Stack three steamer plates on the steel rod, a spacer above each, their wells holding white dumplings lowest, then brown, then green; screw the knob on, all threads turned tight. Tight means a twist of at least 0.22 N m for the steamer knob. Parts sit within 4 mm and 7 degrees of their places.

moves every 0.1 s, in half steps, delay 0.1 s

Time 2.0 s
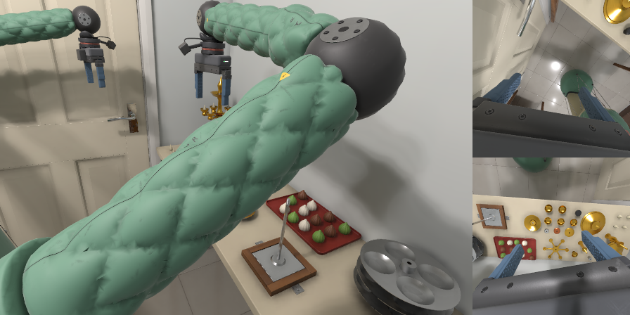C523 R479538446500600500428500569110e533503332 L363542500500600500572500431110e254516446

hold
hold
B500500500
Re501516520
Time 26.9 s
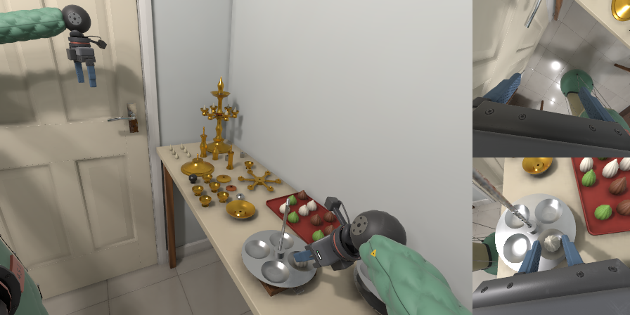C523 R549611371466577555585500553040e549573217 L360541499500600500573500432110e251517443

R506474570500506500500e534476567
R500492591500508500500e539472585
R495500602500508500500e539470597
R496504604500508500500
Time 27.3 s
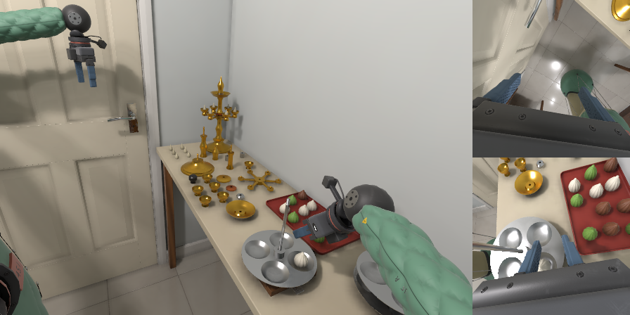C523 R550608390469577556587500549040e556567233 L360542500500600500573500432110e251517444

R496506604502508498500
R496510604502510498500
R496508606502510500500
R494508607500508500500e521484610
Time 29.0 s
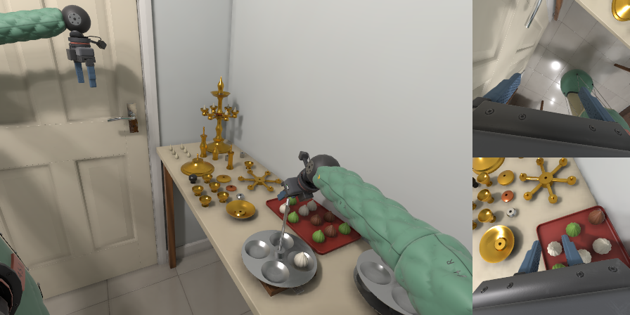C523 R548613434476577559593500538040e565561275 L360542500500600500573500432110e251517443

hold
R499496496
hold
hold
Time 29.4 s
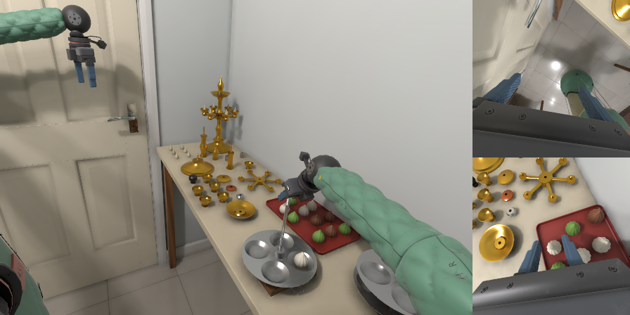C523 R549613434476577559593500538040e565561274 L360542500500600500573500432110e251517443

R500510498
R500524498
R500536498
R500540498
R499534496
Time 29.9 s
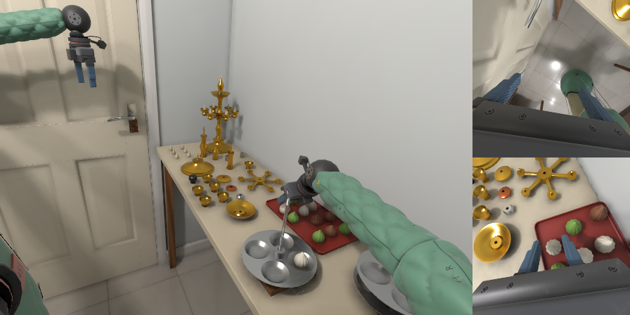C523 R549619434476577559593500538040e565564275 L360542500500600500573500432110e251517443

R499522496
hold
hold
R500498498
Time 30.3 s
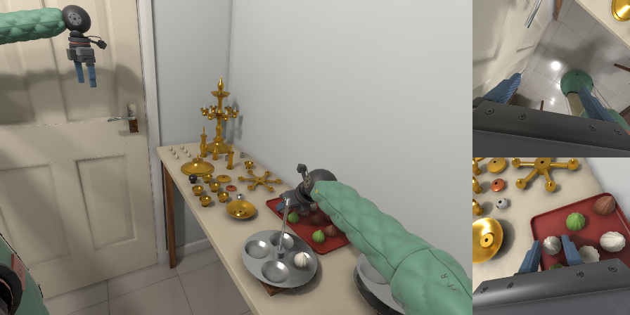C523 R549623434476577559593500538040e565565275 L360542500500600500573500432110e250517443

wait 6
R500498498500500500491
hold
hold
hold
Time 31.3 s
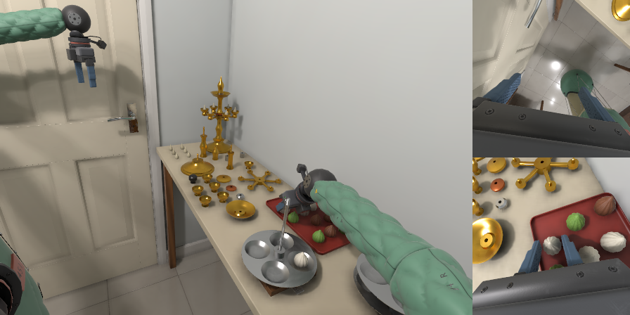C523 R548623434476577559593500538033e565565275 L360542500500600500573500432110e251517443

hold
hold
R500478498e499490508
R499458494502498500500e498486502
R494446479502490500500e498492490
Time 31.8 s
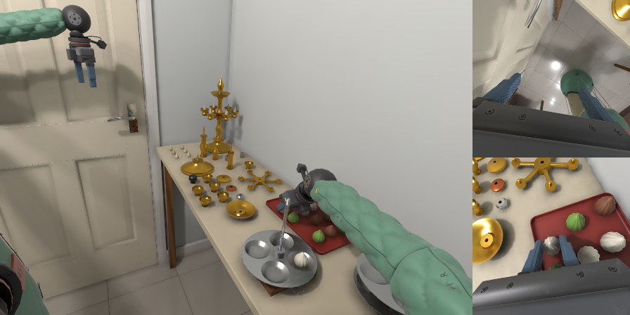C523 R549621434476577559592500538031e565563275 L360542500500600500573500432110e251517443

R489448457500478500500
R481460428500460500500
R475480405500448500500
R471490389500440500500e497530448
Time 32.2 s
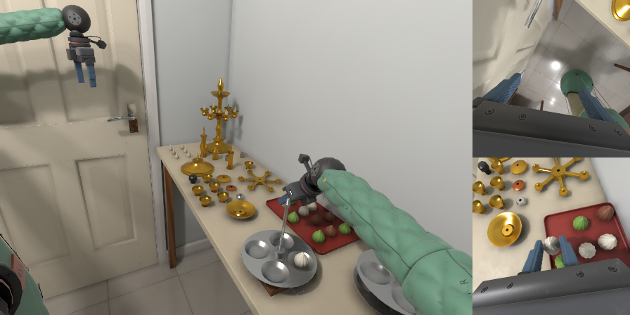C523 R545612422464577553582499557031e565566265 L360542500500600500573500432110e251517443

R470496383500436500500e494520456
R472500383498434500500
R473506389498438502500
R481514414500452502500
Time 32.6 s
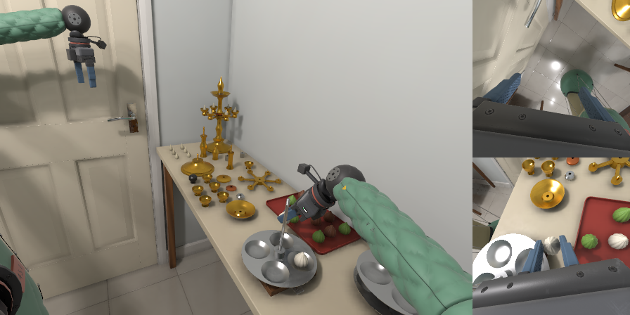C523 R539612399444577531548499588031e563570254 L360542500500600500573500432110e251518443

R488528441500470500500
R493530471498484500500
R498524490
R500514498
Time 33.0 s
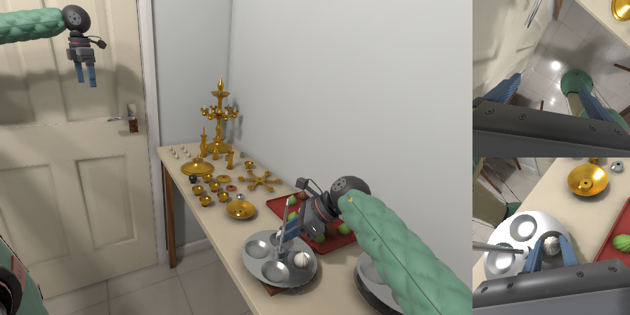C523 R537617388439577520530499595031e563573251 L360542500500600500573500432110e251518443

hold
hold
R499496496500500500509
Re502492510
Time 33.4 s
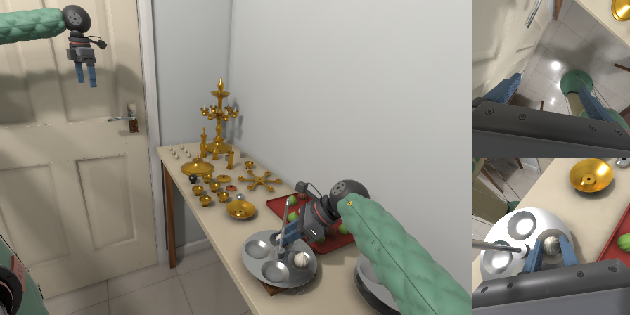C523 R537618388439577519530500595031e563573251 L360542500500600500573500432110e251518443

R500498498
hold
R502496498
R511482494
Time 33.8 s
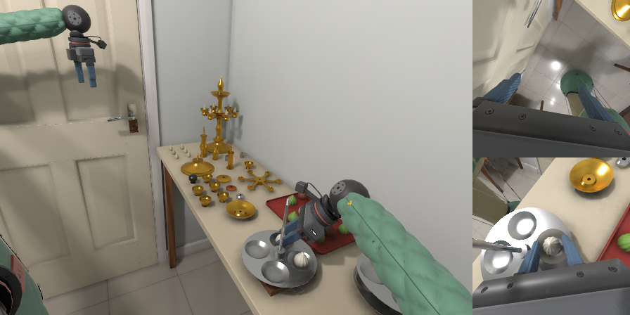C523 R537618388439577519530500595040e563572251 L360542500500600500573500432110e251518443

R524468496500504500500
R540464517500524500500
R551468546500548500500
R552480576502570500500
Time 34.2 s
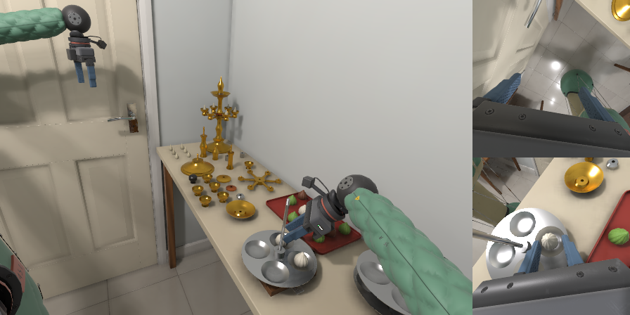C523 R544613391441577526541500591040e562571251 L360542500500600500573500432110e251518443

R551492597502584500500e504482524
R548500599500586500500e505474532
R545502596500584498500e506466546
R539502587502576498500
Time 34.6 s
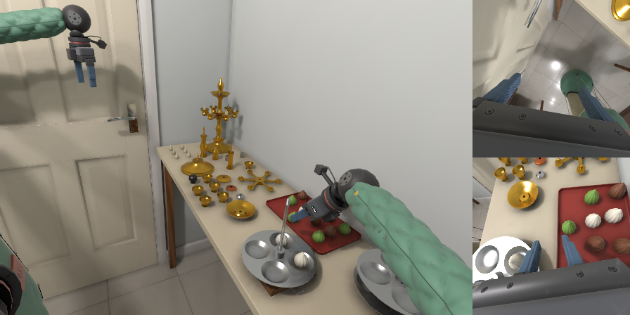C523 R554611411466577554585501553040e563566256 L360542500500600500573500432110e251517443

R540500578502572498500
R537500571502568500500
R531500560502558500500
R524500547502546498500e502468559
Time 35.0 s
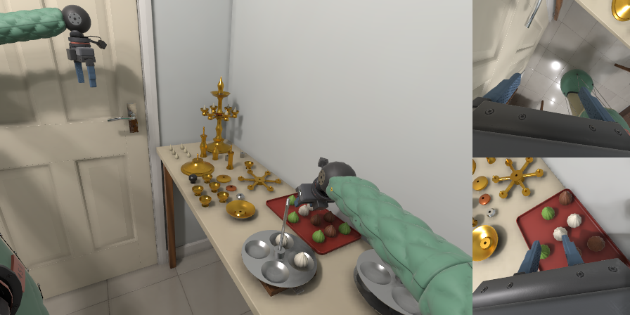C523 R563612428497577564600501504040e564558267 L360542500500600500573500432110e251518443

R517498527502530498500e501478540
Re500490524
hold
hold
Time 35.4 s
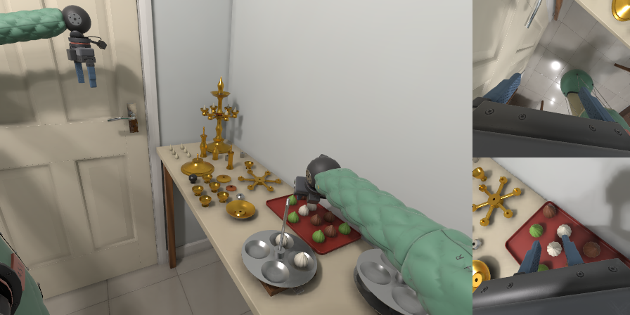C523 R566613433509576564599500486040e564554272 L360542500500600500573500432110e251517443

R499512496
R497526496
R498538498
R500540498
